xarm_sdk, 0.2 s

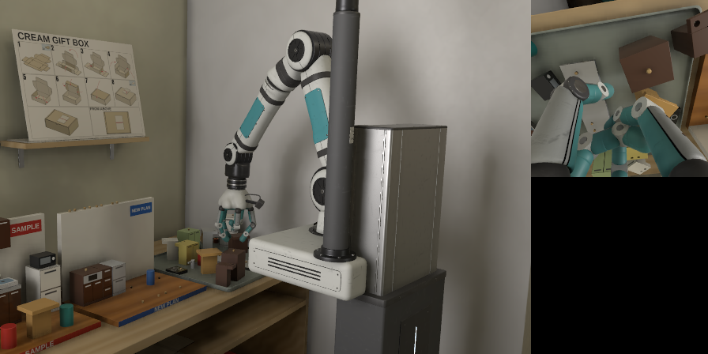R 471 -48 118, 2 2 -100, 80 59 2, 33, tips 0 -25 147, -13 4 121, 14 20 147, -15 19 146, 20 7 93. Base. Camera -687 1110 534, 66 -74 -14, -74 -67 3
arm.set_servo_cartesian([470.5, -47.7, 118.1, 178.7, -0.2, 126.5])
arm.set_gripper_position(178)
arm.move_thumb(0.0, -24.8, 147.0)
arm.move_index(-13.3, 4.1, 121.4)
arm.move_middle(14.3, 19.9, 147.0)
arm.move_ring(-14.7, 19.5, 146.4)
arm.move_little(20.0, 6.8, 92.7)
base.move(0.0, 0.0, 0.0)

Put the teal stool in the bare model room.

arm.set_servo_cartesian([453.7, -108.9, 111.4, 179.4, -0.3, 121.0])
arm.set_gripper_position(180)
arm.move_thumb(0.0, -25.4, 146.3)
arm.move_index(-15.5, 4.8, 118.8)
arm.move_ring(-15.0, 20.1, 146.6)
arm.move_little(19.9, 6.6, 93.5)
base.move(-0.2, 0.0, 0.0)
